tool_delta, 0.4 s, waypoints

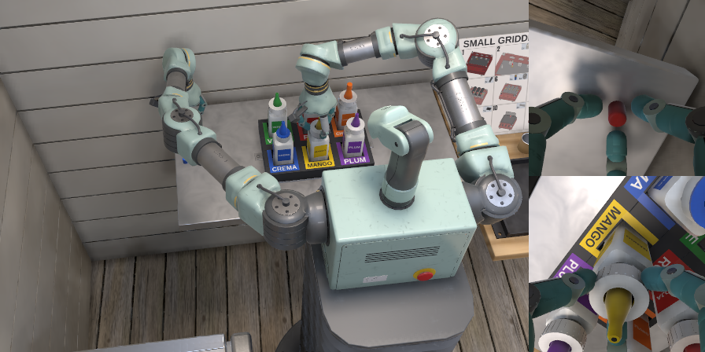R 118 1337 1112, 9 100 -2, -29 5 96, 42, tips 0 -27 146, 26 15 146, -26 15 146. L -255 1480 1273, -1 100 5, -82 -3 58, 28, tips 0 22 147, 19 -11 147, -19 -11 147. Base. Camera 1497, -2 81 58, 100 2 0

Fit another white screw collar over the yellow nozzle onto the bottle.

R500500503496498451485t500516494i482486492m521492492 L500500500500500500501t500500500i500500500m500500500 B500500500
